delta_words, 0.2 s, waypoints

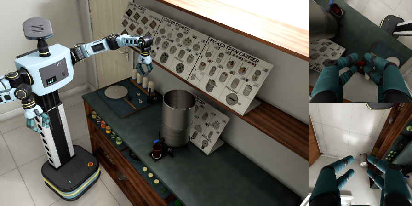R -573 957 958, 24 96 -17, 59 0 81, 30, tips 18 -23 131, 19 23 131, -19 23 131, -19 -24 131. L -29 854 1392, -1 100 -4, -94 0 33, 12, tips 18 16 129, 19 -12 128, -19 -15 132, -19 15 131. Base. Camera 1317, 3 62 78, 100 -5 0

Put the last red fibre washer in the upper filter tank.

R right 2 down 1 near 3 tipaway 0 close 1t500499500i500500500m500501500r500500500 L right 2 down 1 near 3 tipaway 0 close 1t500500500i500501500m500511496r500489496 B525489508
